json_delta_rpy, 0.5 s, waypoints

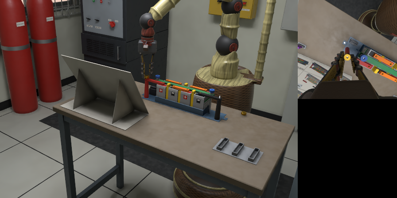R 433 -316 141, -1 0 -100, -42 91 0, 22. Base. Camera 1799 413 713, -80 -42 -42, -47 88 2

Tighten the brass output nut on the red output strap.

{"arm": {"position": {"x": 0.3, "y": -0.5, "z": -0.6}, "rotation": {"roll": -0.6, "pitch": -0.9, "yaw": -50.7}, "grip": 0.26}, "base": {"forward": 0.0, "left": 0.1, "turn_left": 0.0}}
